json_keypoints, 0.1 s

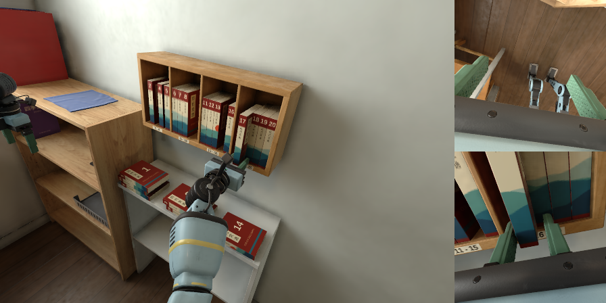R 704 -494 304, 99 -15 0, -15 -99 0, 36. L 505 248 222, 0 0 -100, 0 -100 0, 110. Base. Camera 129 -628 685, 82 25 -52, 36 -93 12
{"right": {"points": [585.6, -476.8, 303.8, 708.4, -466.8, 304.5, 700.3, -522.0, 304.3]}, "left": {"points": [504.8, 248.5, 342.2, 504.9, 183.5, 222.2, 504.9, 313.5, 222.2]}, "base": [0.0, 0.0, 0.000]}

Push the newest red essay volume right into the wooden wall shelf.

{"right": {"points": [584.4, -476.1, 302.8, 707.3, -466.4, 303.4, 699.0, -521.5, 303.2]}, "left": {"points": [504.9, 248.7, 342.0, 505.0, 183.6, 222.0, 504.9, 313.6, 222.0]}, "base": [0.1, -0.1, 0.000]}
